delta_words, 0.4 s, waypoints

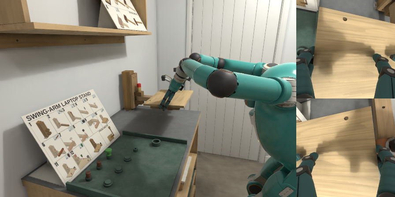R 158 312 1178, -52 85 0, 35 21 91, 126, tips 0 -72 145, 12 71 147, -12 71 146. L 89 315 997, -38 85 36, 36 -22 91, 125, tips 0 71 146, 12 -71 147, -12 -70 146. Base. Camera 510, -1 29 96, 100 3 0

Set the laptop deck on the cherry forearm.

R left 7 down 4 near 10 tipnear 1 ccw 1 tipleft 1 close 15t500500500i500487503m500475505 L down 4 away 11 tipaway 1 cw 1 tipleft 1 close 14t500500500i500517504m500519504 B500500500
